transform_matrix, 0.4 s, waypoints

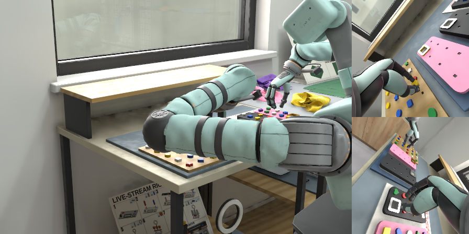R 517 -314 86, 1 2 -100, 49 87 2, 15, tips 12 25 104, 18 53 105, 3 53 106. L 533 18 62, 2 0 -100, -99 13 -2, 4, tips 12 -27 105, 13 -50 106, 5 -37 56. Base. Camera -217 1031 479, 64 -72 -28, -75 -66 0
right matrix: -0.869 0.494 0.010 0.517 0.495 0.869 0.016 -0.314 -0.001 0.018 -1.000 0.086; gripper: 0.015; thumb: 0.012 0.025 0.104; index: 0.018 0.053 0.105; middle: 0.003 0.053 0.106
left matrix: -0.135 -0.991 0.018 0.533 -0.991 0.135 -0.004 0.018 0.001 -0.018 -1.000 0.062; gripper: 0.004; thumb: 0.012 -0.027 0.105; index: 0.013 -0.050 0.106; middle: 0.005 -0.037 0.056
base: 0.000 0.000 0.000

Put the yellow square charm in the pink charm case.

right matrix: -0.869 0.494 0.009 0.517 0.495 0.869 0.016 -0.314 0.000 0.019 -1.000 0.085; gripper: 0.016; middle: 0.003 0.053 0.105
left matrix: -0.136 -0.991 0.018 0.571 -0.991 0.136 -0.005 -0.054 0.002 -0.018 -1.000 0.073; gripper: 0.000; thumb: 0.013 -0.035 0.103; index: 0.014 -0.043 0.103; middle: 0.005 -0.037 0.055
